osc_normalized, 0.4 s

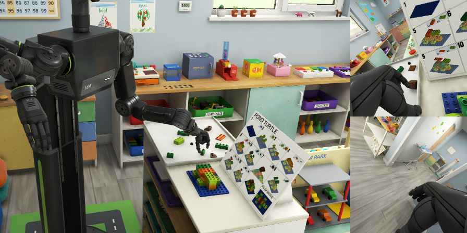R 277 -442 421, -1 0 -100, 92 -39 -1, 81, tips 13 -10 103, 18 89 104, 3 90 105, -11 90 102, -24 88 86. L 433 344 87, 20 1 -98, -28 -96 -7, 26, tips 12 -13 105, 13 -66 105, 5 -37 63, -8 -34 56, -18 -33 50. Base. Camera 1013 -1094 910, -42 82 -40, 88 47 5

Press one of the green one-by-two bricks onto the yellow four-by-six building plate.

[0.000, 0.000, 0.000, 0.000, 0.000, 0.000, -1.00, 0.000, 0.000, 0.000, 0.000, 0.000, 0.000, 0.000, 0.000, 0.000, 0.000, 0.000, 0.000, 0.000, 0.000, 0.000, -0.136, 0.256, -0.008, -0.118, -0.073, 0.400, 0.34, 0.000, 0.000, 0.000, 0.000, 0.000, 0.000, 0.000, 0.000, 0.000, 0.000, 0.000, 0.000, 0.000, 0.000, 0.000, 0.000, 0.000, 0.000]
